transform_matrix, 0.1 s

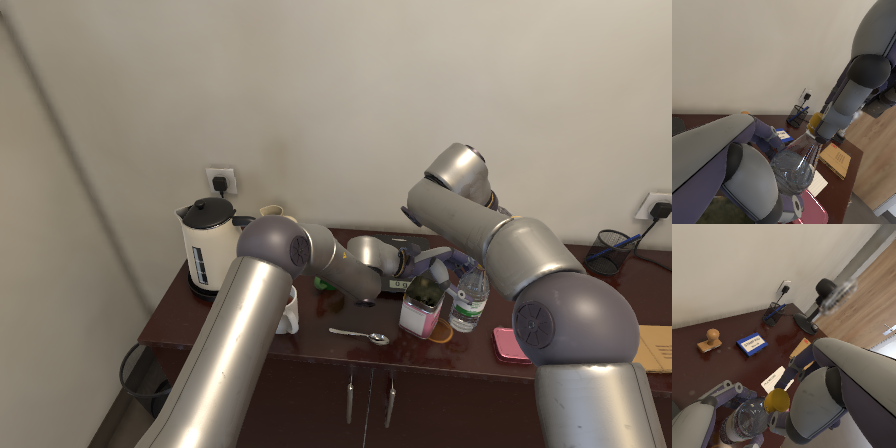R 659 -64 214, 0 0 -100, 50 -87 0, 6, tips 16 27 137, 24 68 138, 6 32 78, -11 28 70. L 660 -55 121, -19 -87 -45, -97 23 -2, 51, tips 16 -18 136, 26 -85 138, 5 -85 137, -15 -82 134. Camera 50 30 726, 73 28 -62, 35 -94 0
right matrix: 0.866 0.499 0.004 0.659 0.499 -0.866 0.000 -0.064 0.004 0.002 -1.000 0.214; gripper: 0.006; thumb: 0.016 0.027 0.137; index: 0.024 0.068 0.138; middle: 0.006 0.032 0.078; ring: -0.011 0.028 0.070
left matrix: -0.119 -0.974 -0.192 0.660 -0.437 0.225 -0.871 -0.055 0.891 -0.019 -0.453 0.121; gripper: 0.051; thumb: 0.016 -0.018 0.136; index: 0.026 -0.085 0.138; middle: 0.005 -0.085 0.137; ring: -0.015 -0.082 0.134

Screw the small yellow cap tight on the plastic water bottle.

right matrix: 0.865 0.502 0.003 0.659 0.502 -0.865 -0.001 -0.064 0.002 0.003 -1.000 0.214; gripper: 0.000; thumb: 0.019 0.038 0.135; index: 0.023 0.057 0.134; middle: 0.005 0.032 0.078
left matrix: -0.113 -0.975 -0.193 0.660 -0.445 0.223 -0.867 -0.054 0.888 -0.012 -0.459 0.113; gripper: 0.036; thumb: 0.011 -0.044 0.130; index: 0.026 -0.070 0.136; middle: 0.005 -0.075 0.135; ring: -0.016 -0.078 0.133
